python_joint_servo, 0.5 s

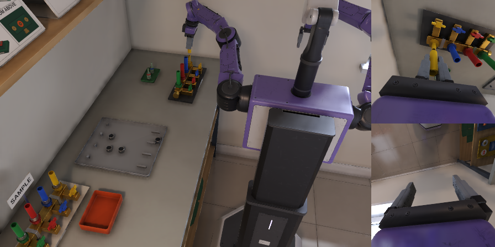R joints 135 10 54 68 106 107 -171, 544 -59 291, 0 0 -100, 0 100 0, 94. L joints 109 6 -69 43 88 -103 79, 599 542 180, 0 11 -99, -100 -3 0, 20. Torso joints 737. Base. Camera -910 156 1046, 71 19 -68, 26 -97 -1
right.servo_j([2.364, 0.176, 0.948, 1.194, 1.848, 1.871, -2.989])
right.gripper.move(0.094)
left.servo_j([1.905, 0.099, -1.205, 0.746, 1.534, -1.790, 1.386])
left.gripper.move(0.020)
torso.move(0.737)
base.move(0.000, 0.000, 0.000)

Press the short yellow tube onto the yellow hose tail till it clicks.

left.servo_j([1.883, 0.087, -1.199, 0.779, 1.529, -1.745, 1.352])
left.gripper.move(0.000)
